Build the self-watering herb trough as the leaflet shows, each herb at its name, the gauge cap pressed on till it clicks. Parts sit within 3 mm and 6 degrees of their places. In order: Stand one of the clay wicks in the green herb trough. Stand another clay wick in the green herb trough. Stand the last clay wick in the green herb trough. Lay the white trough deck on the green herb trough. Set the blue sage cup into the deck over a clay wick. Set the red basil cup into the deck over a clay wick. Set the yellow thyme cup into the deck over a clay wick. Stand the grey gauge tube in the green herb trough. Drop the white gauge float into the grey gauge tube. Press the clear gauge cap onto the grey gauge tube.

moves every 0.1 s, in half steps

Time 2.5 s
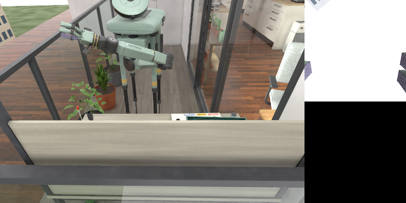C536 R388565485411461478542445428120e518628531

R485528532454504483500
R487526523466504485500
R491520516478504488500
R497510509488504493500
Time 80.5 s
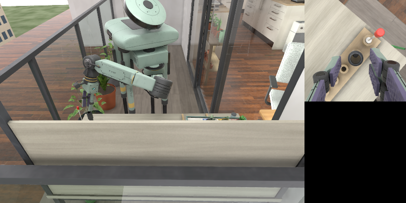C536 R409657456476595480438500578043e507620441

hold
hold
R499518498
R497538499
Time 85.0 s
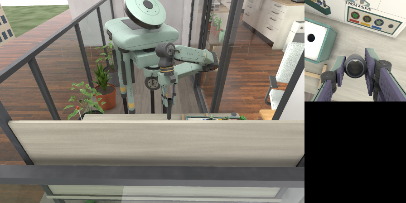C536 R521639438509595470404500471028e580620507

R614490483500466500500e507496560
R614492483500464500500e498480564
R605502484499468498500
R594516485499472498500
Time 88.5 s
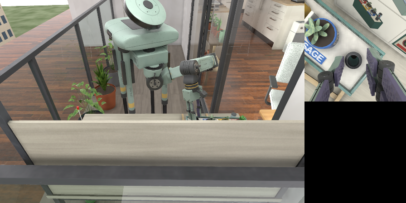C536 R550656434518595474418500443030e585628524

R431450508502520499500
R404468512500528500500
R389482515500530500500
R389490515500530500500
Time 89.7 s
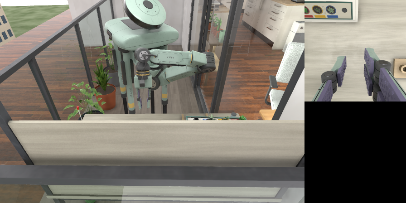C536 R484647443499595468400501504027e570613488

R389492515498530501500e436496401
R386492517498530501500e425502396
R387492516501532502500e419502405
R386492517501532502500e412496417
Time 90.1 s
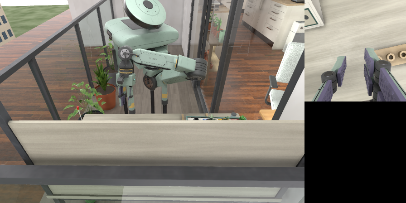C536 R460645447492595470404500526027e554612468

R389492515498530501500e406504421
R387492516498532501500e402504431
R387492516499532503500e396510435
R387490516499532503500e394512444
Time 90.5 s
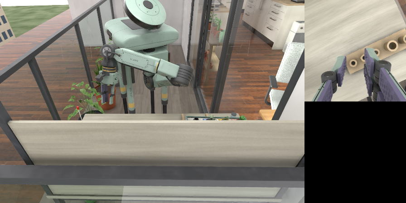C536 R437643450485595472412500547027e533612453

R389492515501530502500e396506457
R389492515498530501500e400496473
R387492516498532501500e394508472
R390496516499532503500e393524474
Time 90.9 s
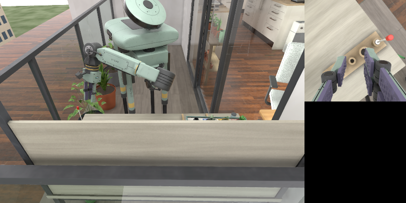C536 R416641453481595475423501563027e510613445

R394504514499530503500e400524481
R402516513499526503500
R432530510499520503500
R463542503499512503500
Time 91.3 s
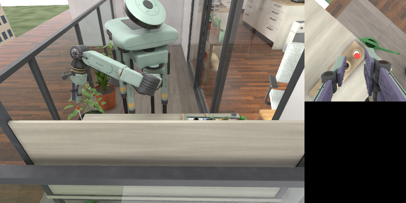C536 R397645456476595480436500577027e493617443

R489530498
hold
hold
R500500500
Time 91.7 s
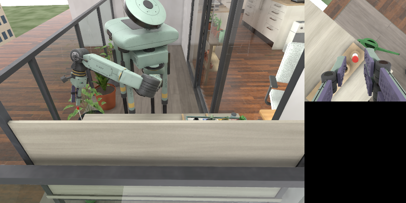C536 R395648456475595480437500578027e492618442

R499504498
R499522498
R497538499
R496546498
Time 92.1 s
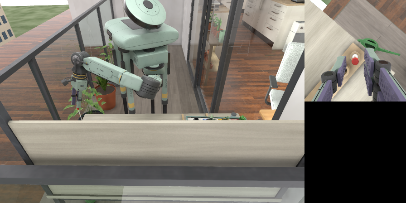C536 R395652456475595480437500578027e493620441

R496542498
R499528498
hold
R500500500
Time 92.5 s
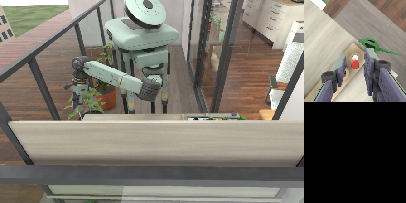C536 R394658456475595480437500578027e493623440

R500498500500500500472
hold
R500500500
hold
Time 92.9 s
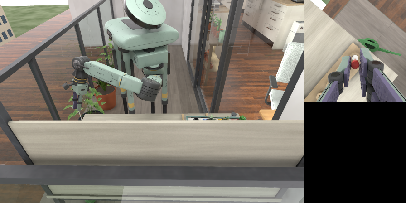C536 R394658456475595480437500578011e493622440

hold
hold
hold
hold
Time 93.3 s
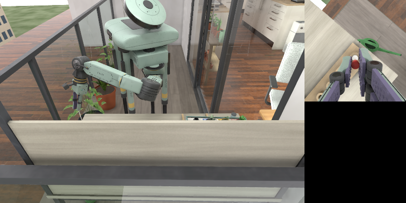C536 R394658456475595480437500578010e493622440

hold
hold
R500470500
R500440500e492478510
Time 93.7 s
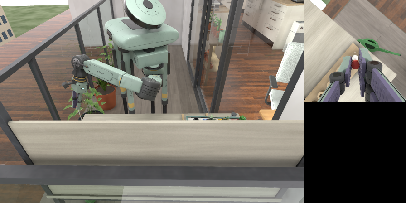C536 R394656455475595480437500578010e493622441

R507422500500498500500e495472513
R518422498500496500500
R548434492500490500500
R579450488499484498500
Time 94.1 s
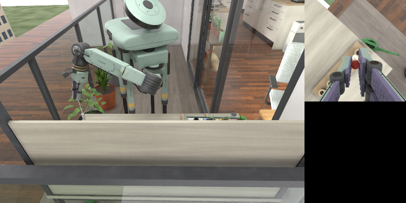C536 R401640455475595479433500575010e495615443

R601466485499482498500
R606474486500482500500e585500505
R610480484502480499500e589508507
R611482483502478499500e588508513
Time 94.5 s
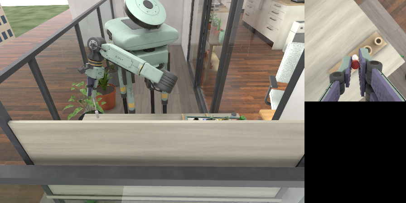C536 R423634452478594475424499565010e513615445

R610482484501480497500e584508518
R611482485501480497500e585510522
R613482484501480497500e595500537
R611482483502480499500e601492553
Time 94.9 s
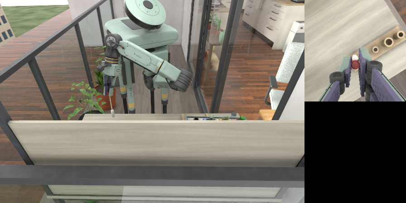C536 R443631449481594473417500555010e532617450

R611480483502478499500e604486568
R608482485501480497500e595490569
R611482485501480497500e591490578
R608482485500480500500e583496579
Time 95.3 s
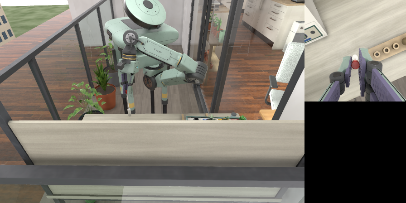C536 R469626445487595470409500541010e553615464

R610482484500480500500e578498587
R608482485501480497500e566500583
R610480484501480497500e559496591
R610480484500480500500e552500588
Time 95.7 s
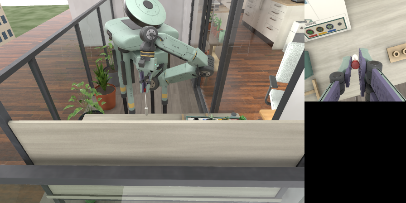C536 R492622442491595469404500527010e567615482

R610480484500480500500e544496591
R608482485499480498500e534496583
R610482484501480497500e525490587
R608480485500480500500e517490578
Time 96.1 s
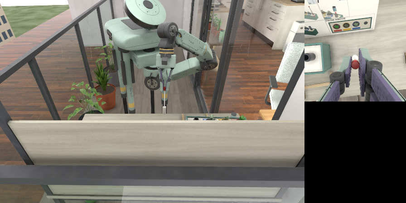C536 R512619439495595468401500515010e575614500

R608480485500480500500
R608482485499480498500e508494555
R610484484499480498500e502488557
R606486486499480498500
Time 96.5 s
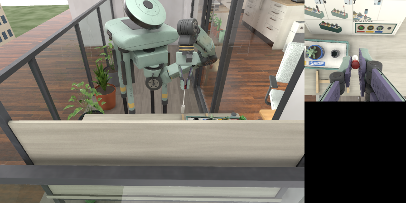C536 R538614436499595468400499499010e577613513

R598498487499482498500
R582516486501486497500
R551534490499490498500
R521544495499494498500
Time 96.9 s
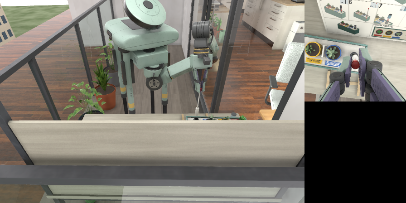C536 R552618434503595468400500490010e579616517

R504532499
R500514500
hold
hold
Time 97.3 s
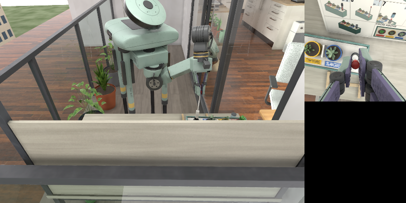C536 R553621434504595468401500489010e581618519

R498510501
R498520504
R499526503
R498530501e502502521
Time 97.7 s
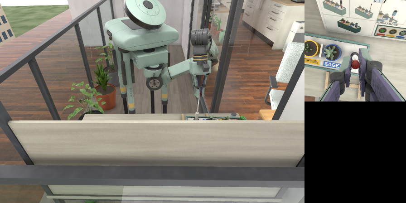C536 R552625434504595468401500489010e582620520

R500544500e501500531
R501560502e507514529
R501570502
R500572500
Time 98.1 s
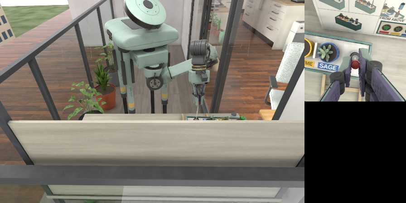C536 R552638434504595468401500489010e583623525

R500570500
R500570500
R500568500
R500566500
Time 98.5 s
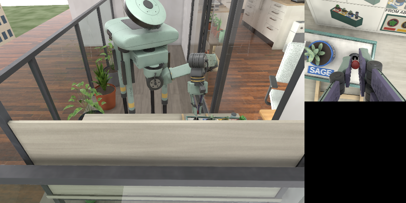C536 R552653434504595468401500489010e586631528

R500550500
R500532500
R500514500
hold
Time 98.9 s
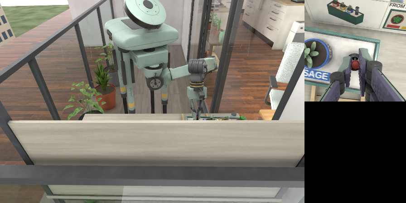C536 R552659434504595468401500489010e587635529

hold
R500502500500500500516
hold
hold
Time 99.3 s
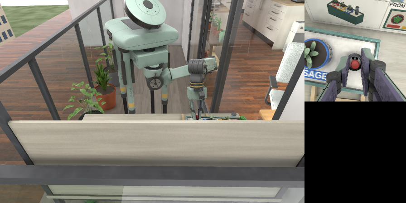C536 R552659434504595468401500489021e587635529

hold
hold
hold
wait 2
R503468501500496500522
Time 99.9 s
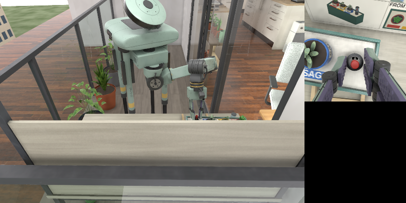C536 R553659434504595468401500489026e587635529

R508438504500490500500
R527430515500480500500
R551450529500472500500
R574482542500466500500
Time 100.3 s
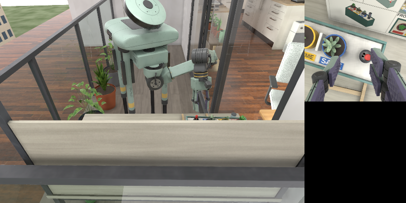C536 R560646438509594468403500474048e584628532

R591510552500462500500
R596528556500460500500
R596532556500460500500e493526561
R595534554500458500500
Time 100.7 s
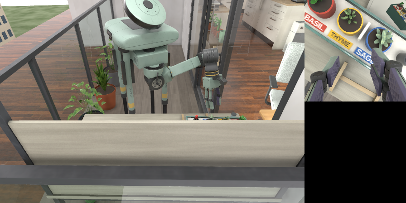C536 R580652450517595472415499447048e583632546

R595534554502458499500e481502561
R595534554502460499500e474484561
R596534556501460497500e477492555
R592536554499460498500e483506543
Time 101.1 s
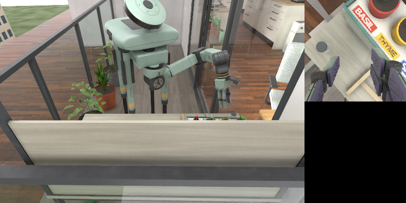C536 R599659461524594478434500425048e579632558

R591542552499460498500e488512532
R581558549502460499500e494520526
R565570538502462499500
R542574522500470500500
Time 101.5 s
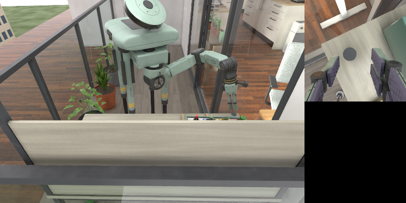C536 R615672471529595486458500409048e577636564

R519566511499480498500
R504538502499490498500
hold
R499500498
hold
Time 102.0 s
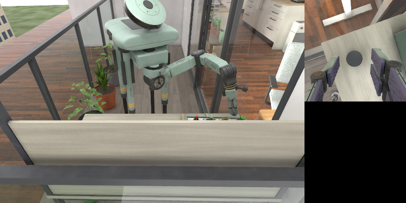C536 R617679471531594488464500407048e578640565

R500504500
R503516501
R506532498
R506544498
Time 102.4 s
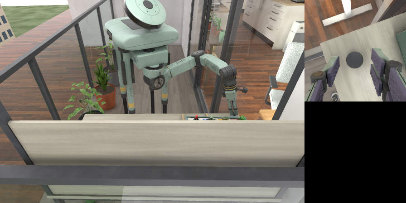C536 R617682471531594488464500407048e578641565

R505550497
R504544499
R502536499
R502520499
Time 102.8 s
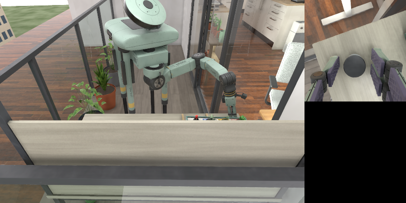C536 R618691471531594488464500407048e578646565

hold
R500500500
R500500500500500500460
R500500500500500500460
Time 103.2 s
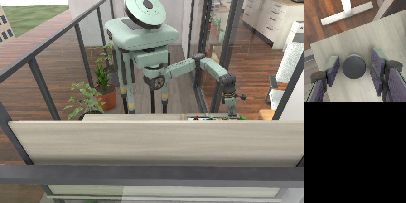C536 R618692471531594488463500407047e579646565

R500500500500500500460
R500500500500500500460
R500500500500500500462
hold
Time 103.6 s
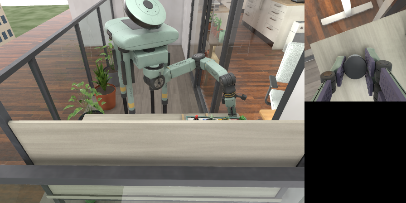C536 R618692471531594488463500407029e579646565

hold
hold
hold
hold
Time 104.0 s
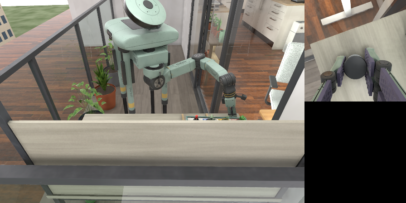C536 R618692471531594488463500407028e579646565

R494472502500502500500
R484442501500506500500
R457426500500510500500
R431430498500514500500
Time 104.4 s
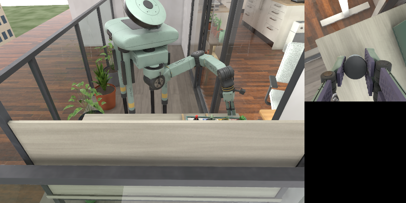C536 R614682471530594486460500408028e577641566

R413434496500518500500
R406440493501520502500
R404446490501520502500
R405448485501520502500
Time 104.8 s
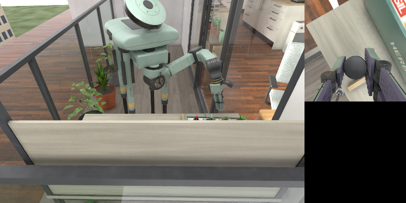C536 R593668469529594482446500416028e575635568

R406446475501520502500e505470472
R408444463501520502500
R415446453501518502500
R419444444501518502500
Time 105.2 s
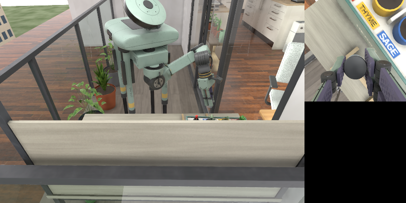C536 R574656461526594479435501424028e576627560

R427446436499520503500
R432446428499520503500e512460414
R437450422498520501500e520482394
R441456417500520500500e518486391
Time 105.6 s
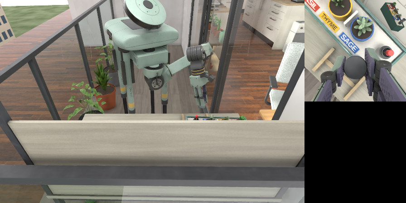C536 R560645446522595476425500434028e579619542

R449472421500518500500e505482405
R456488431500514500500
R471514454497508499500
R487532477497504499500
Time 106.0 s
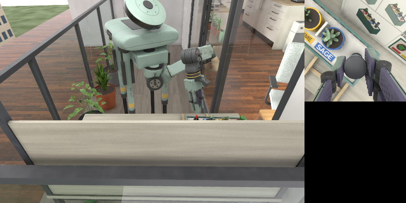C536 R553645434520595474420501440028e579615526

R497530495
hold
hold
hold
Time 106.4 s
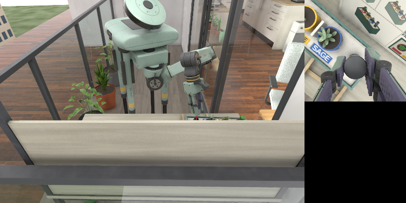C536 R552648433520594474420500441028e580617526

R503510501498500501500
R501522502497502502500
R501532502
R501534502
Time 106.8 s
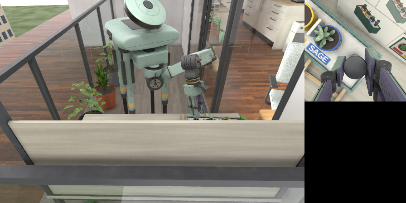C536 R553652434519594472419499441028e581620527

R500530500
R500524500
R502518499
R502518499
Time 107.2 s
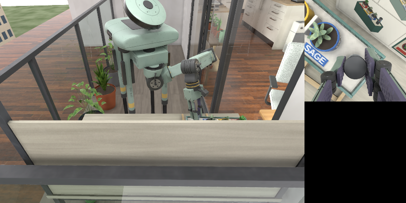C536 R553657434519594472419498441028e582622528

R501518497501500502500
R501524497
R502524496
hold
hold
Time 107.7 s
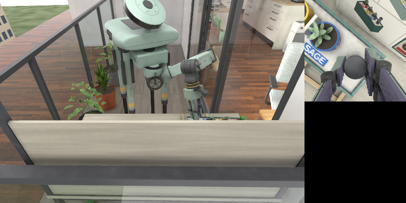C536 R553657434519594472419499441028e582622528

R501514497
R500506500
R500498500
R498490501500500500500
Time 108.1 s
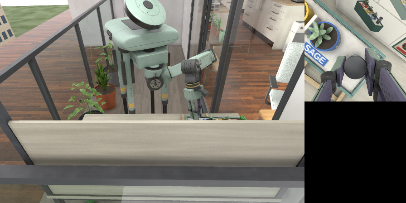C536 R553657434518594473419498441028e582622528

hold
R500494500
hold
hold
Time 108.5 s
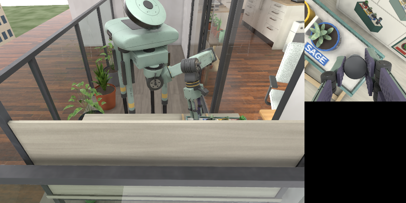C536 R553656434519594472419499441028e582621528

R500504500
R500510500
hold
hold
